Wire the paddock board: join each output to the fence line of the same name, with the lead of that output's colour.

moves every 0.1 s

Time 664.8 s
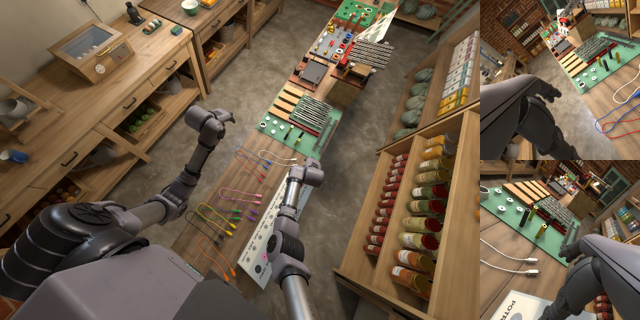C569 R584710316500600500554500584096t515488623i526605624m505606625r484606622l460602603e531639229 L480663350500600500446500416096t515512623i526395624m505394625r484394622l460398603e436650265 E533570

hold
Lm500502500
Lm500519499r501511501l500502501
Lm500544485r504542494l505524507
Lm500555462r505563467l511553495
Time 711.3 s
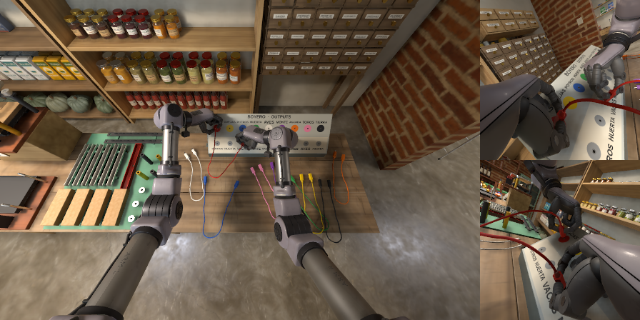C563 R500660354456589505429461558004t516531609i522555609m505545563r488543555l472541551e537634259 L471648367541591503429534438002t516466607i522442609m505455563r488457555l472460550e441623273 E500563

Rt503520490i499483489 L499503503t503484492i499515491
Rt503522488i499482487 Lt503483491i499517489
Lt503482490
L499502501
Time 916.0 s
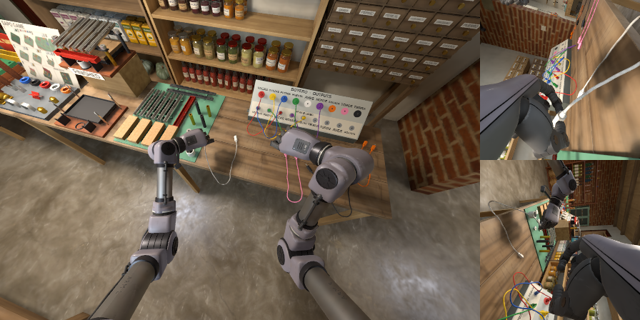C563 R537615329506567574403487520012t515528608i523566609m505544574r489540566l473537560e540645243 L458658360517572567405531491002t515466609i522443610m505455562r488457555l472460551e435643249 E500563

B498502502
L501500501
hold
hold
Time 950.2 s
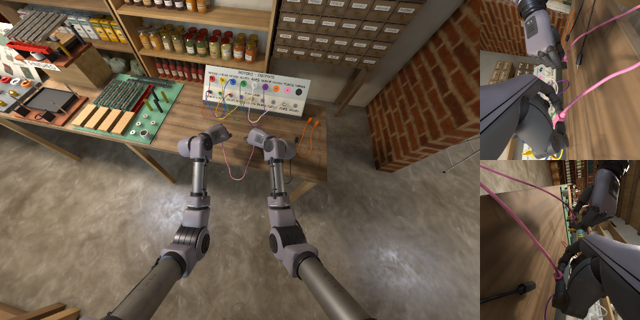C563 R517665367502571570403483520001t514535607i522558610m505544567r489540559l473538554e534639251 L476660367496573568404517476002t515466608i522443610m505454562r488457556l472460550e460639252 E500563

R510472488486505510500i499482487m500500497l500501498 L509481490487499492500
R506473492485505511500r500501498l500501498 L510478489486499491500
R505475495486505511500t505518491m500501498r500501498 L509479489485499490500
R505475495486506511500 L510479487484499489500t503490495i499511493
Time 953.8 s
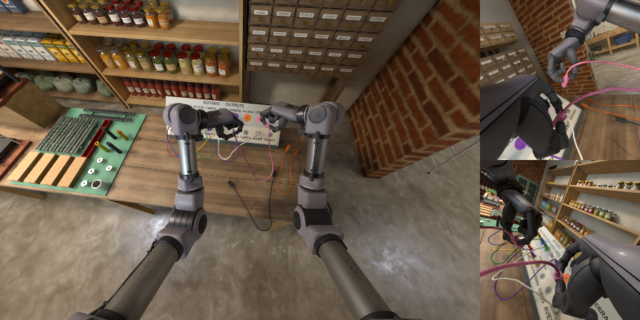C563 R524624353458590505437467570002t514535607i522558610m505545563r488543556l472540550e552630266 L493627345542591495422533447003t515467609i522444609m505454562r488457556l472460550e458629265 E500563

B517494495
hold
hold
hold
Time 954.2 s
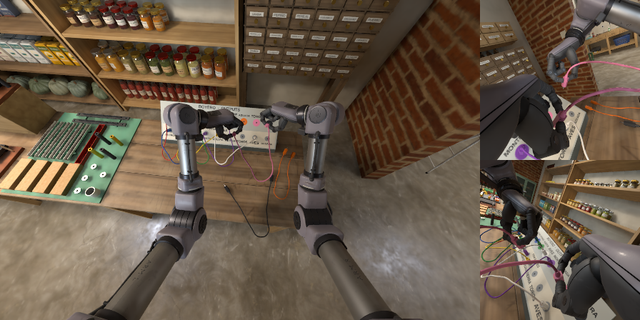C563 R524625353458590504437467570002t514535607i522558610m505545563r488543556l472540550e552630266 L493627344542591494422533447003t515467609i522444609m505454562r488457556l472460550e458629265 E500563

Rt506517492i499481485
hold
hold
hold
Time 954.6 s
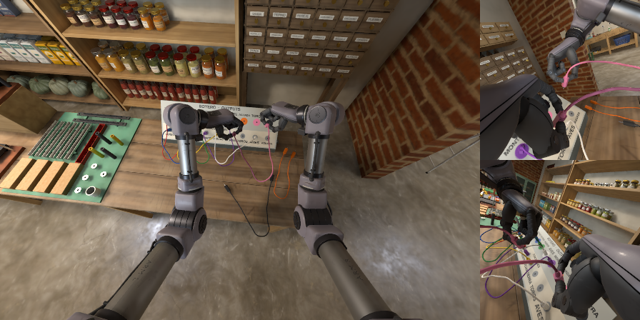C563 R524625353458590505437467570002t515535608i522557610m505545563r488543556l472540550e552630266 L493627344542591495422533447003t515467609i522444609m505454562r488457556l472460550e458629265 E500563

hold
hold
R496507508502500500500 L509509507502500499500
R491515516505500499500 L518519515503500499500
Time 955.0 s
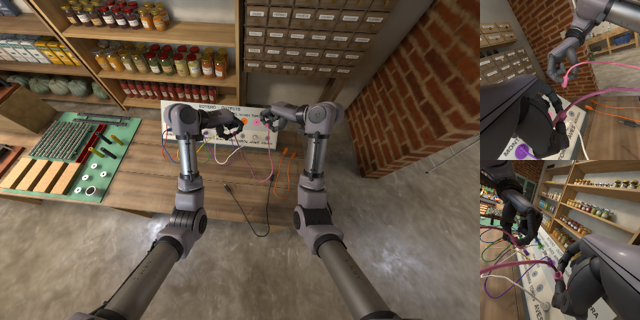C563 R523626354458590506437466570002t515535608i522557610m505545563r488543556l472540550e552630266 L495629346543590496422534448003t515467609i522444609m505454562r488457556l472460550e459629265 E500563

R486522525507501498500 L520527522503501499500
R484526530508501498500 L517530526503501499500t502488495i499511493
R487527529507501499500 L510534527t502486494i499513492
R493523523505501499500 L505533524t503484492i499515490
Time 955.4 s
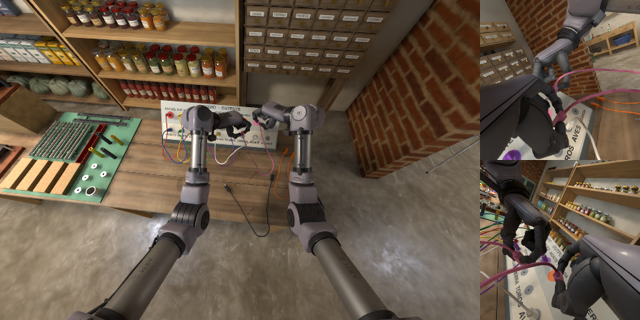C563 R518636366460590515436461566002t515535608i522557610m505545563r488543556l472540550e547627268 L502641356544590498422537450002t515466608i522444609m505454562r488457556l472460550e461625269 E500563

R498520518 L502531516501499500500t504483491i499516489
R500515514 L501526507t505481490i499518487
R501509508 L500524502t505480489i499519486
L500521500t504484492i499515489
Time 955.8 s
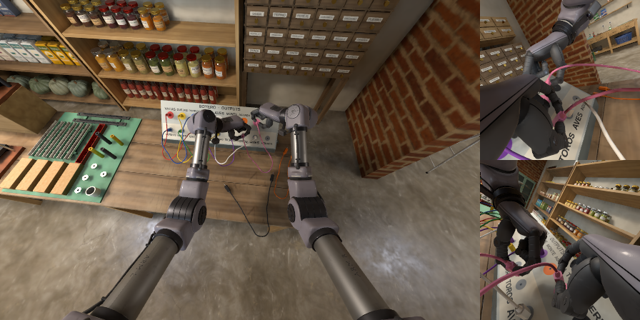C563 R517643372460590517436460566002t515535608i522557610m505545563r488543556l472540550e547624271 L502653360544590498422537450002t514466608i522444609m505454562r488457556l472460550e459623271 E500563

L499512500t503489495i499511493r500500499
Lt503491496i499509494
L500500500
Lr500500501
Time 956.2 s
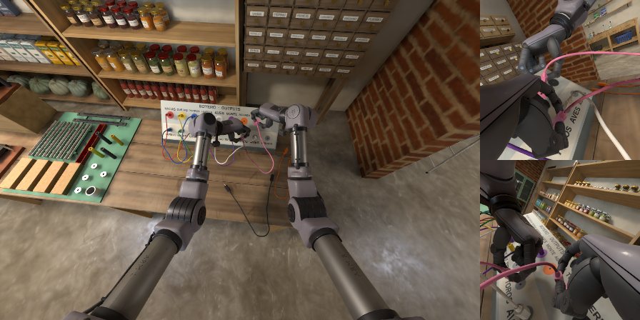C563 R517643372460590517437460566002t515535608i522557610m505545563r488543556l472540550e547624271 L502657360544590499422537450002t514466608i522443609m505454562r488457555l472460550e458623270 E500563

hold
hold
hold
L500499499
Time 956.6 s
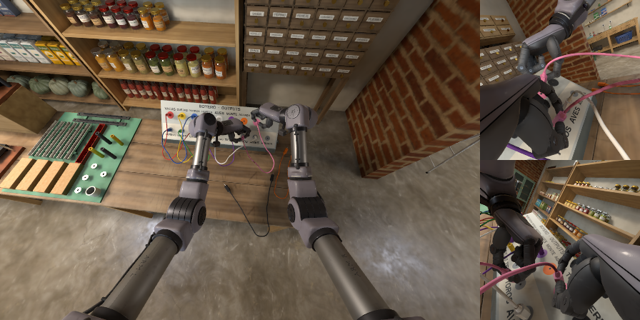C563 R517643372460590517437460566002t515535608i522557610m505545563r488543556l472540550e547624271 L502657360544590499422537450002t514466608i522443609m505454562r488456556l472460550e458623270 E500563

hold
hold
hold
hold
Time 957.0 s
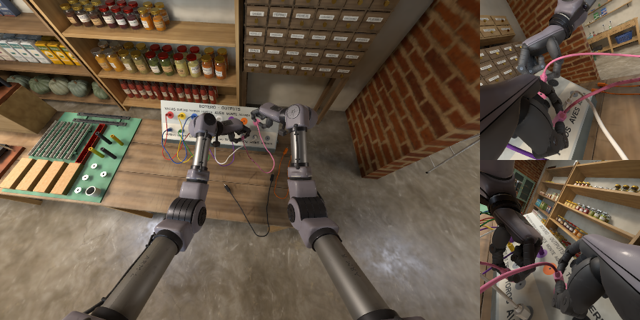C563 R517643372460590517437460566002t515535608i522557610m505545563r488543556l472540550e547624271 L502656360544590499422537450002t514466608i522443609m505454562r488456556l472460550e459624270 E500563

R500502503 L500503503498498502500
R500505506499500501500 L500506505496496504500
R501505506 L500505506497497504500
R501505505 L501504505
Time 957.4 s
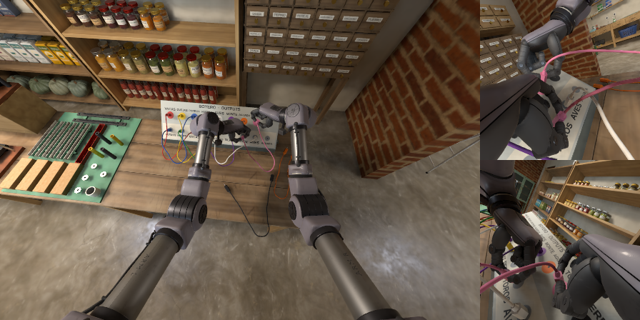C563 R517645374460590516437460566002t515534608i522557610m505545563r488543556l472540550e547622272 L502658362540592497423532445002t514466608i522443609m505454562r488456556l472460550e459622271 E500563

R500505504 L500505504
R500503503i499480484 L500504504501499500500
R500503503 L500502504502499501500
R500503502 L499502503504498501500t504490496i499511494
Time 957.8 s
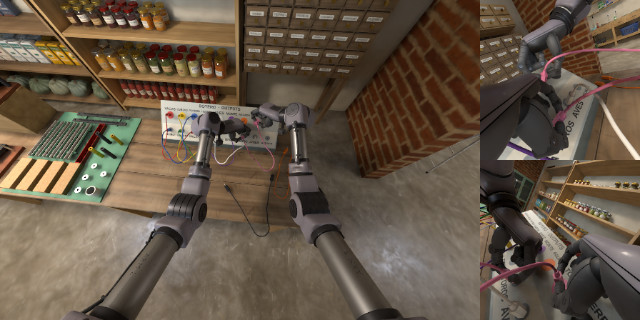C563 R517646376460590516437460566002t515534608i522557609m505545563r488543556l472540550e548621274 L502660363539592499423532445003t515466608i522443609m505454562r488456556l472460550e460620273 E500563

R500503503 L499501504504498501500t504488495i499512493
R500503503 L499502504503499502500t504485493i499514491
R501503504 L498503505t503483492i499516490
R501504503 L499503504t504481490i499517488
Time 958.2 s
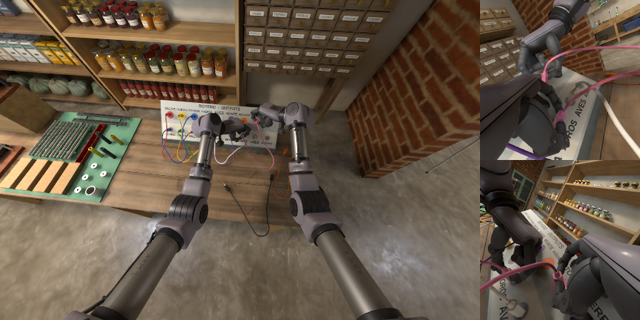C563 R517647376459590516437460566002t515534608i522557609m505545563r488543556l472540550e548620274 L502660364538593503423533445003t516467608i522443609m505454562r488456556l472460550e460621272 E500563

R500503502 Lt504479489i499519486
L499502502
L499502502500500500500
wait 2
Rt504514494i499485489 Lt503484492i499515490
R500501501t501505498i499494497 L499501501t501494498i500506497
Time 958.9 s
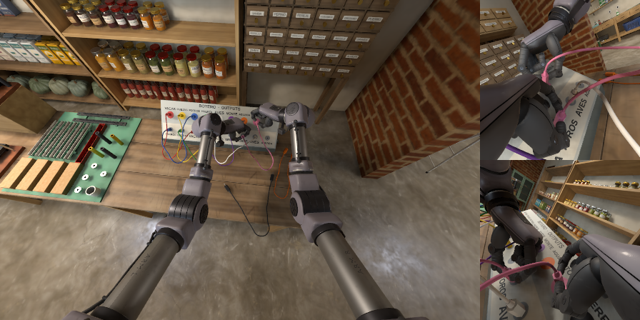C563 R517647377459590516437460566002t515534608i522557609m505545563r488543556l472540550e548620275 L502661365538593504423533445003t516467608i522443609m505454562r488456556l472460550e460621272 E500563

R500500501t500499500i500500501 L500501500t500501500i500500501
R500500500i500501500 L500500500i500499500
R499498497498500500500t500499500 L499498497499501499500t500501500
R499496494496500500500t500499500i500501499 L499495494t500501500i500499500
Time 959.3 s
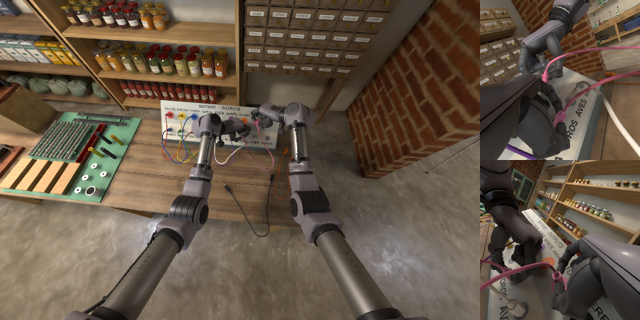C563 R518647376460590515437461567005t515532608i522558610m505545563r488543556l472540550e548620274 L502660364538592504423534446005t515468609i522442610m505454562r488456556l472460550e460622271 E500563

R498493492495500500500t500497500i500503500 L498492492499502498500t500503500i500497500
R497493491494500500500t500497500i500504500 L498491491498502498500t500504499i500496499
R498496494m500500502r500499502l500499501 L498494495t500502500m500500501r500501501l500500501
Rt501500500i500502500m500499506r500499505l500499504 Lt500499500i500498500m500501505r500502505l500501504
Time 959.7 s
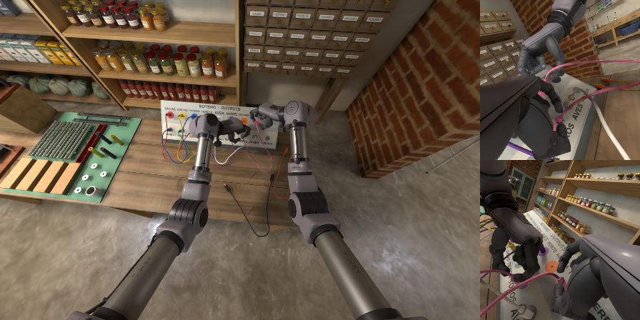C563 R517644373460591509437465569009t515529608i522562609m505545563r488543556l472540551e547621274 L501657361540592501423534446010t515472608i522438609m505454562r488457556l472460551e460624269 E500563

Rt500501500m500500506r500497506l500499504 L500500500500501499500t500499500m500501506r500503506l501503505
Rt500501500m500500506r500498507l500499505 L500500500t500499500m500502508r500502507l501502506
Rm500500505l500499504 L500500500500500500500m500501507r500501505
Rm500499504r500500503l500499504 Ll500500503
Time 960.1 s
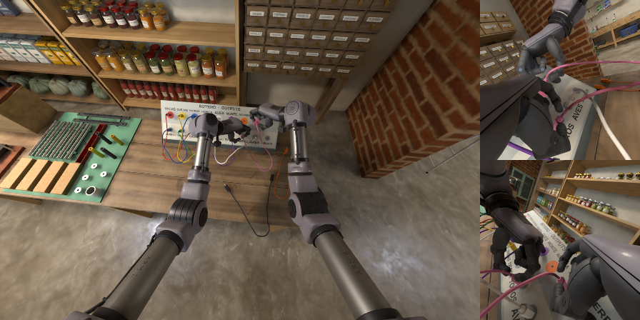C563 R517644372460591509437465569009t515530608i522563609m505544571r489540564l473538556e547621274 L501657361540592501423535447008t516470608i522437609m505457571r489460564l473462557e460624270 E500563

Rr500500502l500499503 Lm500500503r500500502l500500502
R500500500499501500500t500502500i500499500m500500502 Lt500498500i500501500
R500500500499502500500t500505500i499495500m500500501 L501500500499498500500t500495500i500505500l500500501
R500500499499504500500 L502500500498496500500
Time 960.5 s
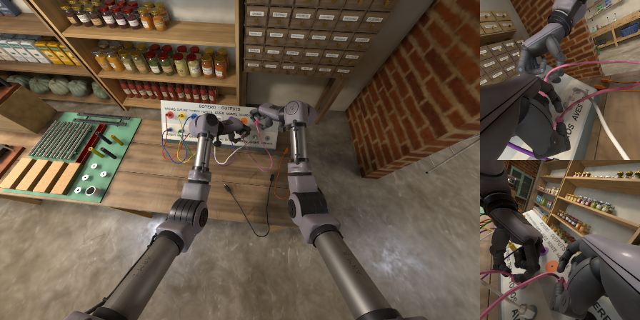C563 R517644373460591509438466571006t515532608i522561609m505543574r489540566l473538559e547621273 L502657361540592501423534446006t516468608i522439609m505457574r489460566l473462559e460624269 E500563

R500501499499503500500i499495500 Lt500496500i500505500
R500501500t500502500 L501501500
R500501502t500502500 L500501502t500498500
R501502503t501503498i500496498m500500499r500500499l500500499 L500501502t501497498i500505498m500500499r500500499l500500499
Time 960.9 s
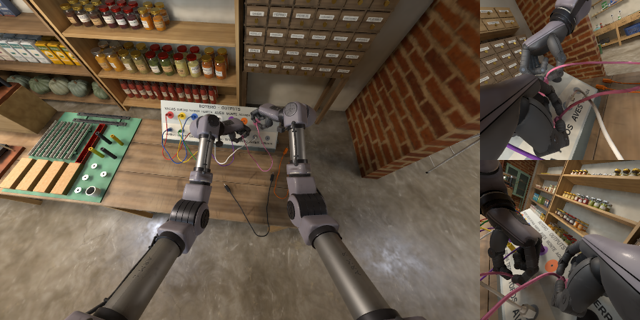C563 R517645372460591509440466572000t516535608i522556609m505543574r489540566l473538559e546622273 L502657361540592501425534443000t516465608i522444609m505457574r489460566l473462560e461624269 E500563

R501503504t501510495i499489494m500500497r500500497l500500498 L499501502t501490495i499510494m500500497r500500497l500500497
R501505506t501511495i499488493l500500497 L499502504t501489494i499511493
R500507507t500510496i499490494m500500497r500500497 L499503505t500493497i499507496m500500497r500500497l500500498
R501509508t500509497m500500497r500500497l500500498 L500505506t500494498m500500497r500500497l500500498
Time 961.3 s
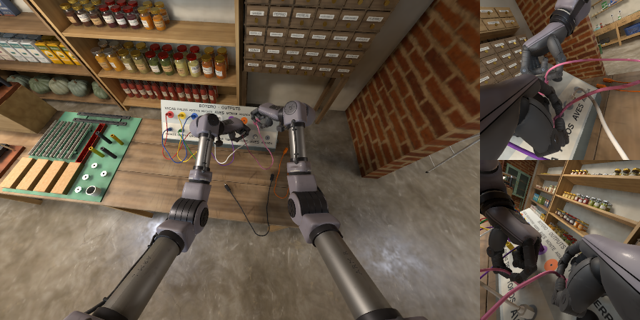C563 R517646374460591509440466572000t516537606i522555609m505543571r489540563l473538557e546620274 L502658362540592501425534443000t517463606i521446608m505457571r489460563l473462557e460623270 E500563

R501510509m500500497l500500498 L501507507m500500497l500500498
R501509508t501509498m500500497r500500497l500500498 L501507508m500500497r500500497l500500498
R502509508t501512497i499489494m500500497l500500498 L500507508
Rt502515496i499487492m500500497r500501497l500501498 L500508509500499500500t500491498i499508496m500500497r500499497l500499498
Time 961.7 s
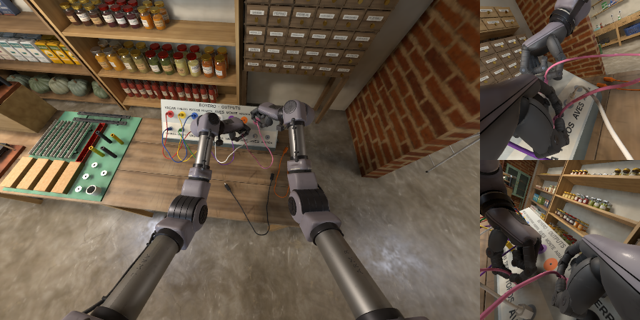C563 R517646375459591509440466572000t516536605i521553607m505544567r489540559l473538554e547619276 L502659363541591501425534444000t517464605i521447607m505457567r489460559l473462554e460622272 E500563

R502507506t502517495i499485491m500500497l500501498 Lt500487497i499511495m500500497l500499498
R502504504m500500497r500501498l500501498 Lt501484495i499513493m500500497r500499498l500499498
R502502503m500501498r500501498 L499505507t502482494i499515492m500499498r500499499l500499498
R501500503t502514495i499486491l500501499 L499503505t501482494r500499499
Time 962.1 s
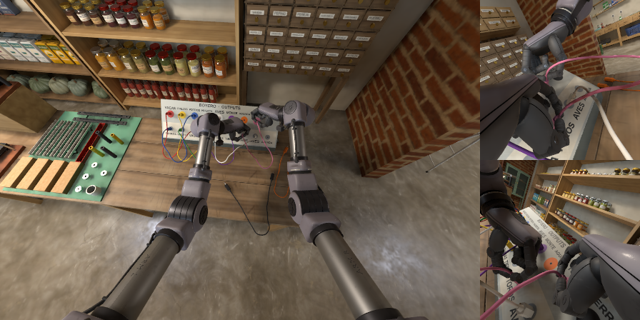C563 R517646374460591509440466572000t516538605i521553608m505544564r488541557l473539552e547620275 L502659363541591501425534443000t517464605i521448607m505456564r488458557l473461552e460622271 E500563

R501500503t502512496i499488492m500501499r500501499 L499501504i499514492m500499499r500499499l500499499
Rt501509497i499490494l500501499 L499500503t501485495i499512493r500499499
Rt501506499i499493496r500501500l500501499 L499499503t500488496i499509494
Rt501504500i500495497 Lt500491498i499507496
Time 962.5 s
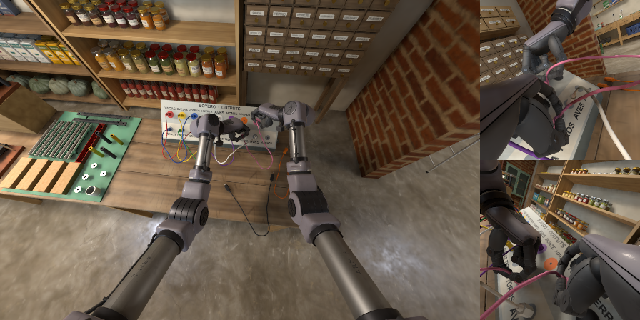C563 R517646374460591509440466573000t516538606i521554609m505545563r488543556l472540551e546620275 L502658362540592501425534443000t517463607i521448608m505455563r488457556l472460551e460623270 E500563

Rt501503500i500496498 Lt500493498i500505497
Rt500502501i500497499l500500501 Lt500495499i500504498
Rt500501501i500498499m500500502r500499501 Lt500496500i500503499
Rr500499502l500499502 Lt499497500i500502499m500500501r500500501
